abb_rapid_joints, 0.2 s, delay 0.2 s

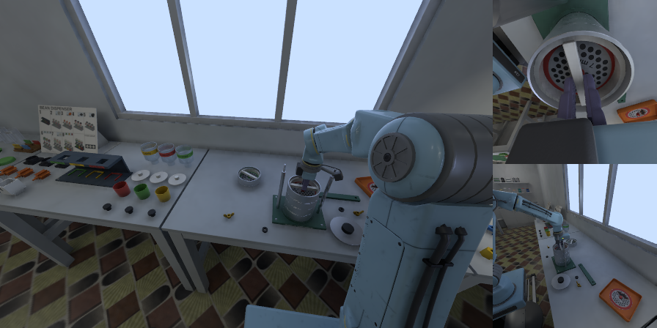R joints 0 16 6 106 -20 68 -97, 500 35 159, 0 1 -100, 99 -11 0, 11. Torso joints 379. Camera 26 195 601, 79 10 -60, 12 -99 0
MoveAbsJ [0.2,15.8,5.6,106.1,-20.2,68.5,-96.9], vmax, fine, tool0;
g_MoveTo 11.3;
Set_torso [378.6];

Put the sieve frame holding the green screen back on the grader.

MoveAbsJ [0.2,15.6,5.6,106.1,-20.2,68.8,-97.0], vmax, fine, tool0;
g_MoveTo 22.0;
